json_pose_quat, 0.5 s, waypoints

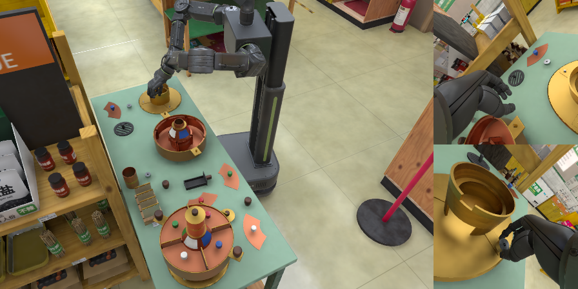R 481 -139 30, 1 -1 -100, 98 18 1, 7, tips 4 25 105, 20 52 106, 5 38 58, -8 34 52, -18 35 47. L 507 120 174, 0 0 -100, -98 -20 0, 16, tips 13 -25 105, 20 -54 105, 5 -53 105, -9 -34 56, -18 -33 50. Base. Camera 453 1388 1170, -13 -66 -74, -98 18 1
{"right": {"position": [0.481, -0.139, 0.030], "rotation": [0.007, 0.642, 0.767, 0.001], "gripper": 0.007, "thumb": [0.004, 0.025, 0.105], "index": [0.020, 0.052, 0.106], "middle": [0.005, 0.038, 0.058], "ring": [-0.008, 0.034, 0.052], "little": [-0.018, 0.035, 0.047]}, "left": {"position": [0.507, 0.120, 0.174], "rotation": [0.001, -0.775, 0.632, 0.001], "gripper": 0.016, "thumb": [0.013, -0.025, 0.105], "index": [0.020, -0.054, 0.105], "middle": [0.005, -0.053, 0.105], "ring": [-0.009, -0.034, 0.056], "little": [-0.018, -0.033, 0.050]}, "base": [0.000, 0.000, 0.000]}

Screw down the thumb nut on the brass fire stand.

{"right": {"rotation": [0.001, 0.642, 0.767, -0.003], "gripper": 0.000, "thumb": [0.016, 0.028, 0.103], "index": [0.014, 0.049, 0.105], "little": [-0.018, 0.035, 0.046]}, "left": {"thumb": [0.012, -0.025, 0.105], "middle": [0.005, -0.054, 0.105], "ring": [-0.009, -0.033, 0.055], "little": [-0.018, -0.033, 0.049]}}
